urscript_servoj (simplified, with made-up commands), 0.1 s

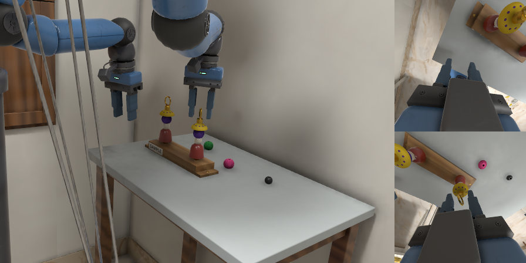R joints -40 22 73 0 -95 -2, 452 100 157, 0 0 -100, 67 -74 0, 36. L joints 14 -19 113 0 -87 4, 332 281 120, 11 4 -99, 32 -95 0, 41. Torso joints 830. Base. Camera -229 -681 411, 63 73 -28, 77 -63 9
right: servoj([-0.7022, 0.3805, 1.2732, 0.0014, -1.6571, -0.0345])
right: rq_move(159)
left: servoj([0.2476, -0.3390, 1.9697, -0.0063, -1.5100, 0.0752])
left: rq_move(144)
set_torso([0.830])
set_base([0.000, 0.000, 0.0000])

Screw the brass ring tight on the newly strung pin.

right: servoj([-0.7003, 0.3802, 1.2744, 0.0041, -1.6562, -0.5432])
set_base([0.000, 0.000, -0.0001])
